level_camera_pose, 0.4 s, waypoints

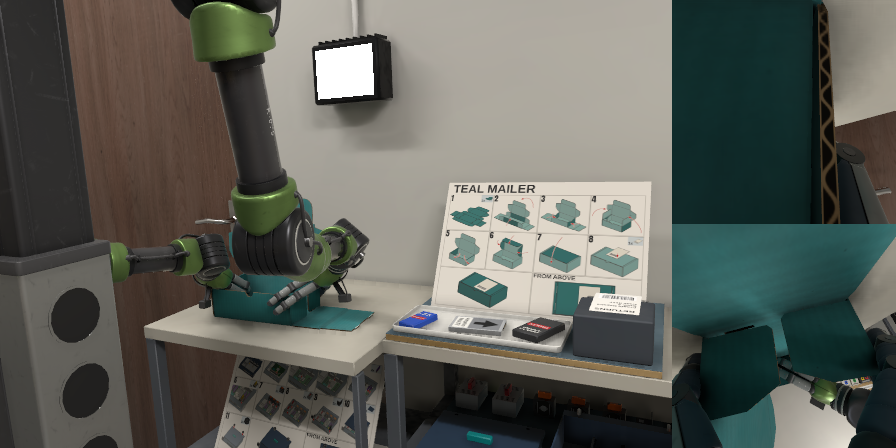R -117 387 1277, -70 67 25, -47 -16 -87, 126, tips 0 -90 135, 12 89 137, -12 91 135. L -266 391 1383, 36 64 68, -88 1 47, 5, tips 0 13 144, 12 -9 145, -12 -9 145. Base. Camera 418, -1 16 99, 100 6 0
R471597569430567525453484413126t500500500i500500500m500500500 L433598596536564568412501547005t500500500i500500500m500500500 B500500500

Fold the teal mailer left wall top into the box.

R471597569430567526453484413126t500502501i500499501m500497502 L433601596537559571411501546000t500493497i500504498m500504499
